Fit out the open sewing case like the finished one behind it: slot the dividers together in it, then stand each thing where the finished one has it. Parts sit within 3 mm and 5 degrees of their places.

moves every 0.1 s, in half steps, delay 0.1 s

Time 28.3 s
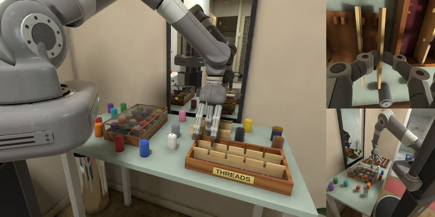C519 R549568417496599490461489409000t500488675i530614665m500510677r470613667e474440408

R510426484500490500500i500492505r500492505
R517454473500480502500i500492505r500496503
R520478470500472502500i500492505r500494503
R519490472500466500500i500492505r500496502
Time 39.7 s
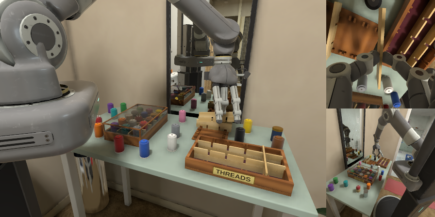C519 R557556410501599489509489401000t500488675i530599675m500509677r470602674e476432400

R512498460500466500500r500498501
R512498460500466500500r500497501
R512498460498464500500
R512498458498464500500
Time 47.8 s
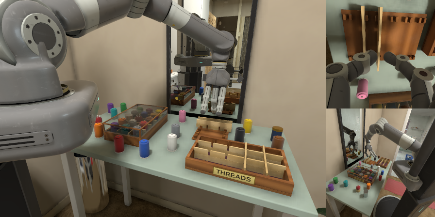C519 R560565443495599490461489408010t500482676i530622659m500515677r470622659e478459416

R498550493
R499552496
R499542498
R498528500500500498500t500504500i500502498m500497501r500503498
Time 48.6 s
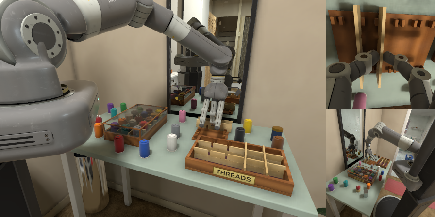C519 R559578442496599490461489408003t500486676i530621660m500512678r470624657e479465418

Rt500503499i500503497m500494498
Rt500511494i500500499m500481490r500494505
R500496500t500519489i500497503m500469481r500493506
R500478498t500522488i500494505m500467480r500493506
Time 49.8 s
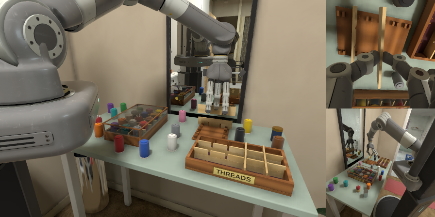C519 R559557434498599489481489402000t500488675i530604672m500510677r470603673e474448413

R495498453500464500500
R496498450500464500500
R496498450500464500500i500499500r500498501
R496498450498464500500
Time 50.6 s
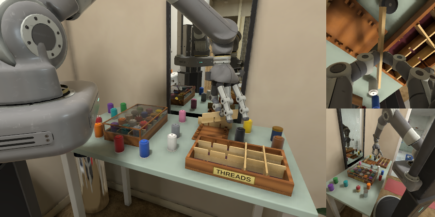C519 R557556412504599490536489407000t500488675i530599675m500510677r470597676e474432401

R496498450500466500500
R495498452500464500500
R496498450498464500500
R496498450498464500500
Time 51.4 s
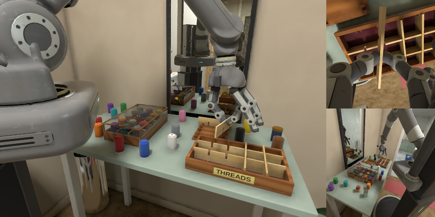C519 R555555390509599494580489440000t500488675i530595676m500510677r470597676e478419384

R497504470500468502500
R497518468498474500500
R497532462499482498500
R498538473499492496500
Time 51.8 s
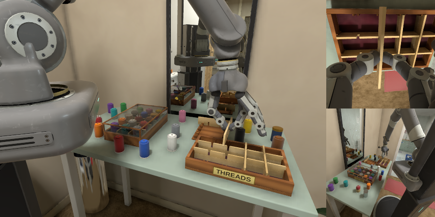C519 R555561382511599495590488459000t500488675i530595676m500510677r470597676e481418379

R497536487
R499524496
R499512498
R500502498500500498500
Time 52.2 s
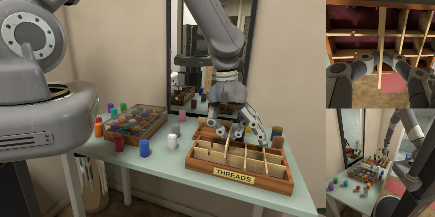C519 R555565381512599495590487459000t500488675i530595676m500510677r470597676e484420380

hold
hold
hold
R500508498
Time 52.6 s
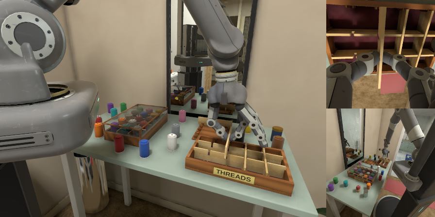C519 R555565381513599495590486459000t500488675i530595676m500510677r470597676e484420380

R499514498
R498516500
R500514500
R500516500
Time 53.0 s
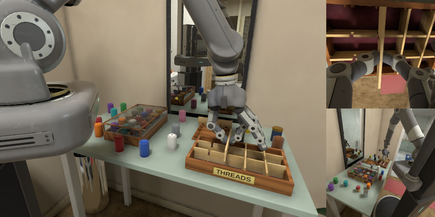C519 R554568381513599495590486459000t500488675i530595676m500510677r470597676e486421380

R500520500
R500526500500500498500
R498534500499500496500
R498542500496498493500
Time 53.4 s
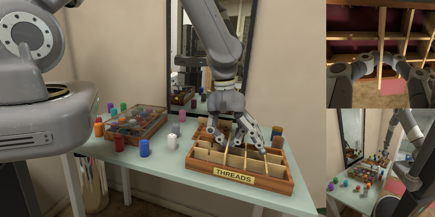C519 R554573381514599494590485459000t500489675i530595676m500510677r470597676e488424382

R498542501494498490500
R498538501495500488500
R500530502496500491500
hold
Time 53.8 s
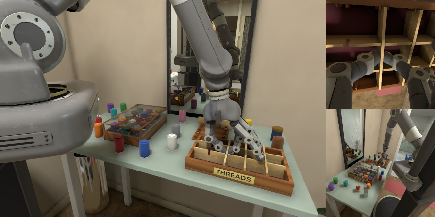C519 R554579381522597491589477460000t500490674i530595676m500511677r470597676e488427387

R500516500
hold
hold
R500510500t500515493i500499500m500473486
R500504500t500505498i500499500m500490496
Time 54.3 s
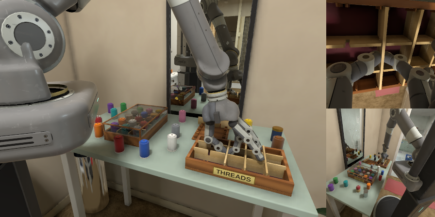C519 R554579381522597491589476460000t500490674i530595676m500511678r470597676e487427387

Rt500499500i500501500m500501500
Rt500498500i500501500m500501500
R502504499t500496500m500502500
hold
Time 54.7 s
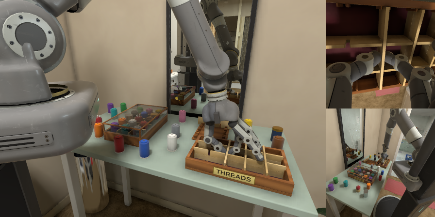C519 R554579381522597491589476460003t500488674i530596676m500514678r470597676e488428387

hold
hold
R500468502t500499501i500508496m500501500r500508496
R499436504t500498501i500517491r500516491
R501418515500502500500t500497502i500517490r500520487
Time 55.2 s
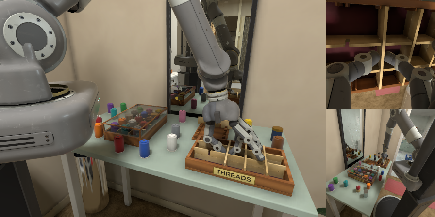C519 R554575381522597491589476460006t500486674i530599674m500515678r470601674e483424386

R504422526500506500500t500497501i500516489m500501500r500516488
R504448532500516502500i500512491r500510492
R504480532500528502500i500511491r500509493
R507498539500534502500i500508494e483534553
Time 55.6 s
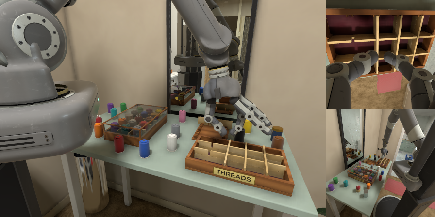C519 R555561387521597490585477452010t500483675i530619662m500516678r470616664e474421389

R508502549501536504500r500505496e486540556
R509502556501536502500r500504496e492540550
R509504556501536502500e493540544
R506504557501534502500
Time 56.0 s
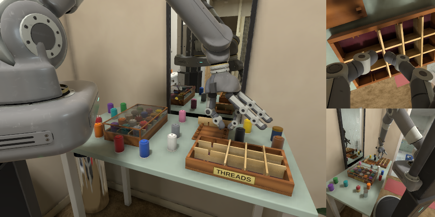C519 R556561397515598485569479431010t500483675i530625657m500516678r470622659e472430401

R506504557504534501500r500504496
R509502556504534501500r500503497
R509502554503534503500
R509504556504534501500
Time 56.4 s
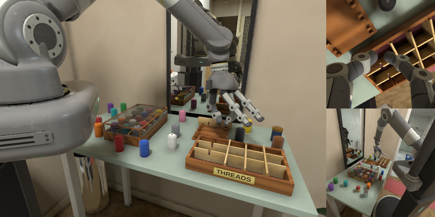C519 R558562410509598484548481414010t500482675i530625657m500516678r470621661e472439408

R509504556502534500500r500503497
R507502555502534500500
R507502553504536501500r500503497
R507504553504536501500r500503497
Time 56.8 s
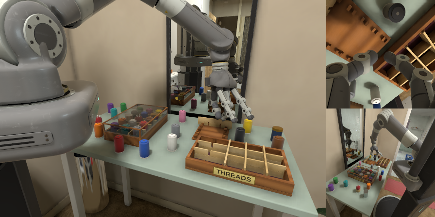C519 R560562423504599484524483404010t500482675i530625657m500516678r470619662e473448413

R509504554504534501500r500503497
R509502556504534499500r500503497
R509502556504534499500r500503497
R507504555504534499500
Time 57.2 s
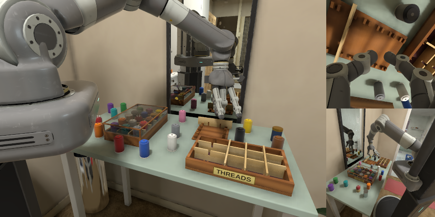C519 R561563435500599485497485401010t500482675i530625657m500516678r470617664e476456416

R507504553504534499500
R508502551504534499500r500506495
R506502549504530499500r500506495
R505502538504524501500
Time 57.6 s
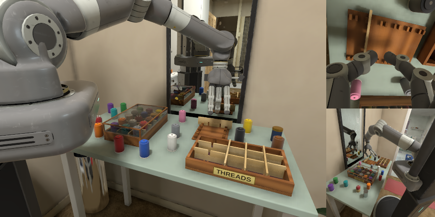C519 R563564447497599488471488405010t500482675i530625657m500516678r470616664e479464418

R504502526502516500500r500505496
R503500511502508499500r500505496
Rr500505496
Rr500504496
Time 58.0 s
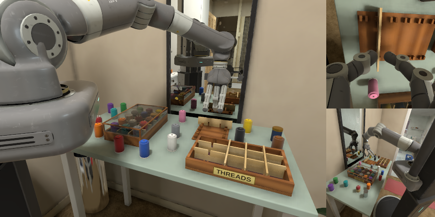C519 R564564452496599490461489409010t500482675i530625657m500516678r470621660e481467418

Rr500503497
R500504500
R499518498
R497536495
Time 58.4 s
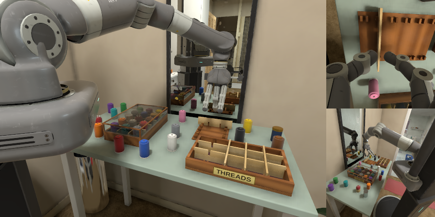C519 R563565452496599490461489408010t500482675i530625657m500516678r470624657e481467418

R497550495
R499552498
R499542498500500500500
R498530500t500503501m500495500
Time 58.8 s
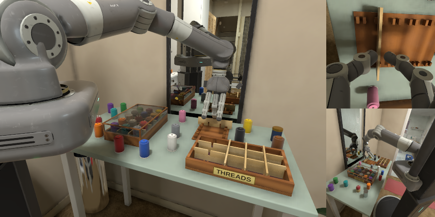C519 R563575451496599490461489409010t500482675i530625657m500516678r470624657e482473419

R500516500t500504501
R500508500m500494500
Rt500505500m500494500
Rt500502499m500498499
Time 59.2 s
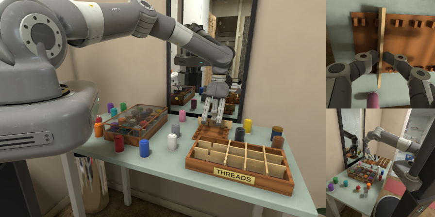C519 R563578451496599490461489409002t500486677i530625657m500511679r470624657e482474419

Rt500509496i500498502m500486494r500497503
Rt500517491i500494505m500474485r500493506
R500496500t500523488i500493506m500466479
R500476498i500492506m500467480r500492506
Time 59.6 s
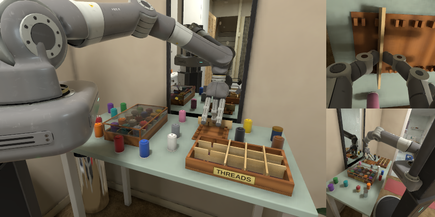C519 R563578451496599490461489409000t500487675i530621660m500510678r470621661e482474419

R500452498i500492506r500492506e490478500
R499424496i500492506r500492506
R496410493500498500500i500492505r500492505
R493424478500490500500i500492505r500492505
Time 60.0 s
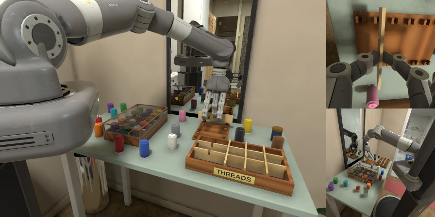C519 R563566450496599490461490408000t500488675i530612667m500509677r470612667e479465418

R490454465498480501500i500492505r500492505
R487478462498472501500i500492505r500492505
R487490462500466502500i500492504r500492504
R484496455500464500500
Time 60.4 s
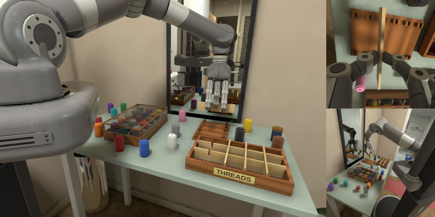C519 R560557443498599490477489403000t500488675i530603673m500509677r470602673e474455416

R484498449498464500500
R482498446498464500500i500496502r500496501
R482498448500464500500
R484498449500464500500
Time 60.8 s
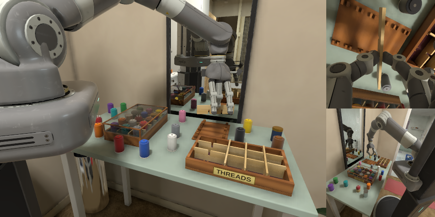C519 R557556432501599489505489401000t500488675i530597675m500509677r470596675e470444412

R484498447498464501500
R482498446498464501500
R482498446500464500500
R482498448500464500500
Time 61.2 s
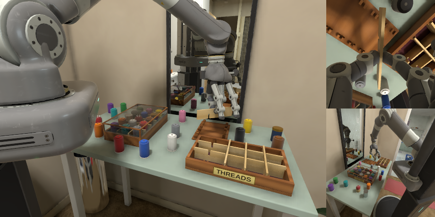C519 R553556420504599490533489406000t500488675i530595676m500509677r470594676e468435406

R484496449498466500500e492464473
R484498449498466500500e495466472
R482498448500464500500e498464467
R482498446500464502500
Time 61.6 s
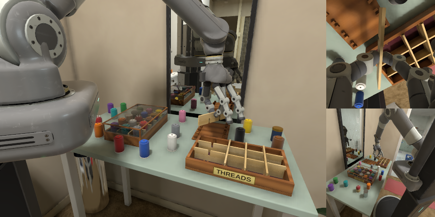C519 R549556407507599491560489421000t500488675i530595676m500509677r470594676e467426399

R484498447500466502500
R484498449500466500500
R483498451498464500500
R487500460498464500500
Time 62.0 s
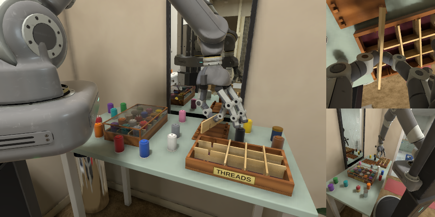C519 R546556397509599493577489437000t500488675i530595676m500509677r470594676e468419390

R491506469500466500500
R490520467500474500500
R487532462498484500500
R490538473499492498500
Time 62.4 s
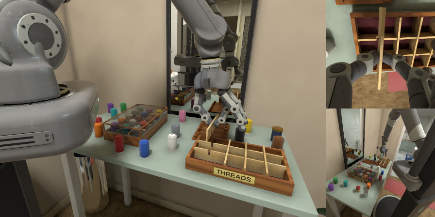C519 R543559389511599495590488457000t500488675i530595676m500509677r470594676e472416384

R495536486
R499524496
R500512498
hold
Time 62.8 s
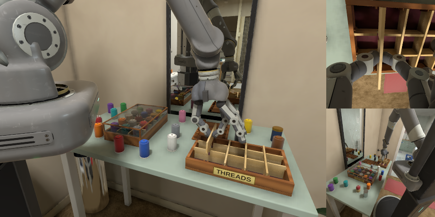C519 R542565387512599495590487459000t500488675i530595676m500509677r470594676e475418385

R498500500
hold
hold
R500508500
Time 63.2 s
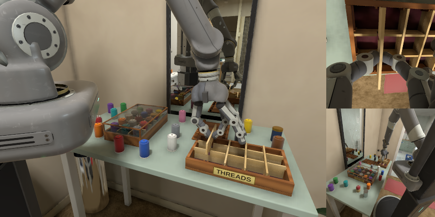C519 R542565387512599495590487459000t500488675i530595676m500509677r470594676e475418385

R500514500
R502516500
R500514500
R500516498
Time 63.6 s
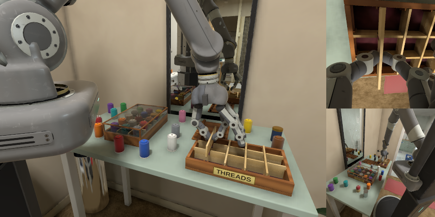C519 R542568387512599495590487459000t500488675i530595676m500509677r470594676e477420386

R500518498
R500526500500500498500
R498536500499500496500
R496544499496500493500
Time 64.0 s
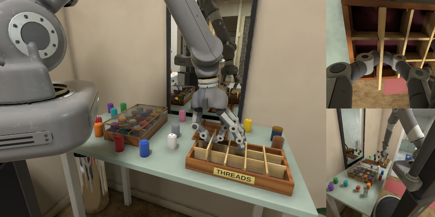C519 R542572387513599495590486459000t500489675i530595676m500510677r470594676e479422387

R496544501495500488500
R496538499495500488500
R498532500496500491500
R500522500497500495500
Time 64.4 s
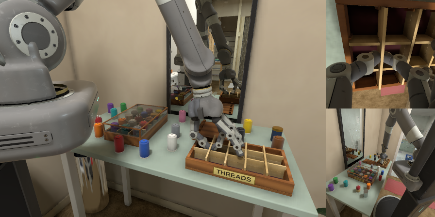C519 R542579387520598492589478460000t500489674i530595676m500510677r470594676e479426393

hold
R500514498498500500500
hold
hold
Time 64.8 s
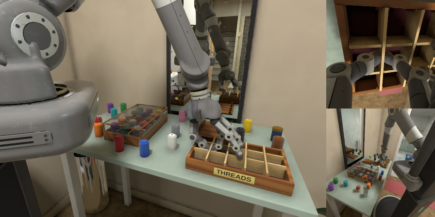C519 R542579387522597491588476460000t500490673i530595676m500511677r470594676e478426394

R502508499t500515493m500473486
R502504499t500505498m500490496
R500504498t500499500m500501500
Rt500498500m500502500
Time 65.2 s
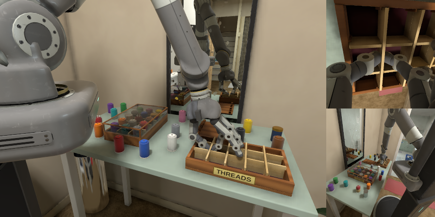C519 R542579387522597490588476460000t500490674i530595676m500512678r470594676e478426394

R502504499t500497500m500502500
hold
R500494500t500498500i500502499m500502500r500502499
R500468500t500498500
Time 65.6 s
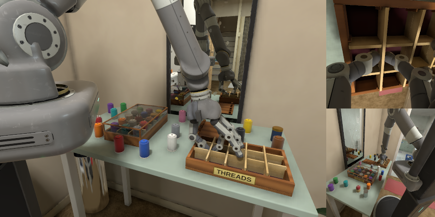C519 R542580387522597490588476460004t500487674i530595676m500514678r470594676e477426394

R497436503i500506497r500505498
R483416518t500498501i500514493r500513494
R469416536t500494502i500517490m500504500r500519489
R450444560500494502500t500485502i500516490m500513500r500519488
